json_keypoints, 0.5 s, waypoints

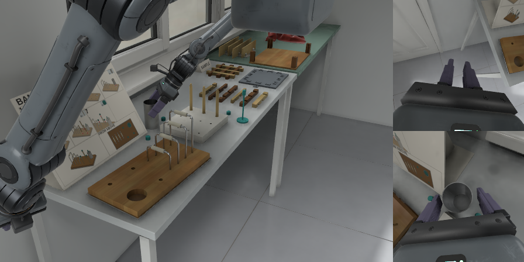R 528 -174 877, 50 42 -76, 65 -76 0, 84. L 341 575 977, 58 -27 -77, -42 -91 0, 25. Base. Camera -256 928 1483, 42 -78 -46, -88 -47 0
{"right": {"points": [468.7, -225.2, 967.9, 494.5, -134.9, 876.9, 561.9, -214.1, 876.9]}, "left": {"points": [270.5, 607.0, 1069.4, 331.2, 554.5, 977.4, 350.0, 595.4, 977.5]}, "base": [0.0, 0.0, 0.000]}

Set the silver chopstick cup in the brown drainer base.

{"right": {"points": [477.9, -217.3, 954.6, 516.8, -142.5, 863.5, 558.3, -191.2, 863.6]}, "left": {"points": [270.7, 607.3, 1069.6, 331.2, 554.4, 977.7, 350.3, 595.8, 977.7]}}
